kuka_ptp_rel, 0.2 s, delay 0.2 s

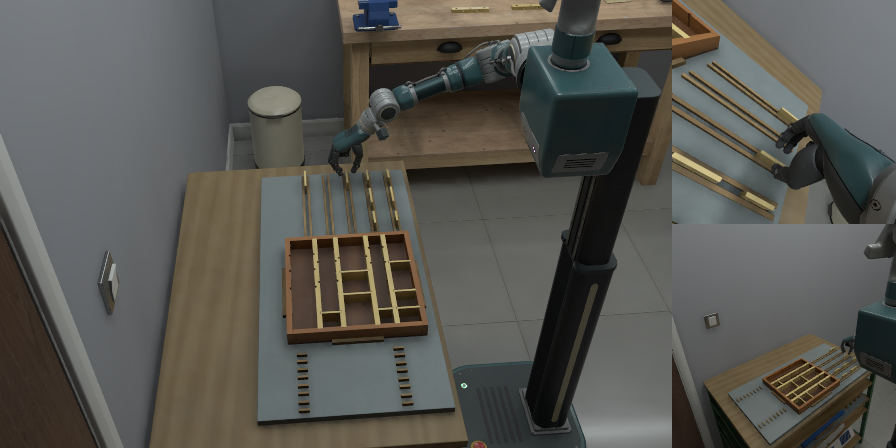R joints -8 60 -11 94 51 -37 12, 467 -410 896, 1 1 -100, 100 3 1, 22, tips 15 28 125, 24 66 126, 6 65 125, -10 40 66, -22 39 59. Torso joints 864. Base. Camera 574 1251 2147, -3 -75 -66, -100 6 -2

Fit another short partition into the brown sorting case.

PTP_REL {A1 0.01, A2 -0.01, A3 0.01, A4 -0.04, A5 0.05, A6 0.00, A7 -0.06}
GRIP(22.3)
